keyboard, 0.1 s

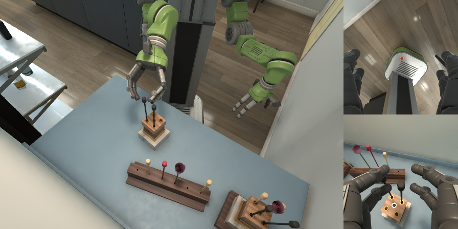R -52 459 371, -19 52 -83, -97 3 25, 34, tips 18 -25 146, 18 25 147, -18 24 146, -18 -24 146. L 401 674 510, 0 100 0, -92 0 -40, 126, tips 18 74 147, 18 -74 147, -18 -74 147, -18 74 147. Base. Camera 1580, 6 83 56, 100 -7 0

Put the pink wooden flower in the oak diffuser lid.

R> w1 x1 index 0 -1 0
